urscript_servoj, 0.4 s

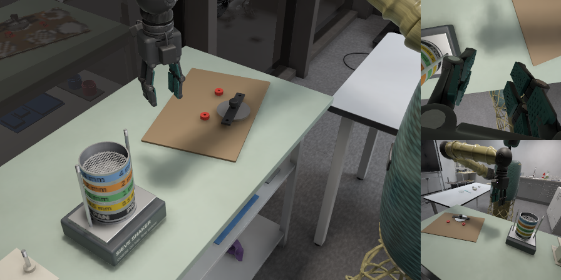R joints 114 28 77 102 110 84 -71, 702 5 269, 0 0 -100, -62 -79 0, 50. Torso joints 602. Base. Camera 274 795 860, 28 -72 -64, -93 -37 1
servoj([1.9866, 0.4884, 1.3402, 1.7775, 1.9216, 1.4734, -1.2479])
rq_move(141)
set_torso([0.602])
set_base([0.000, 0.000, 0.0000])

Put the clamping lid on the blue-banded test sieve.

servoj([1.9710, 0.6584, 1.2977, 1.9042, 1.8640, 1.4612, -1.3993])
set_base([0.000, 0.000, -0.0002])
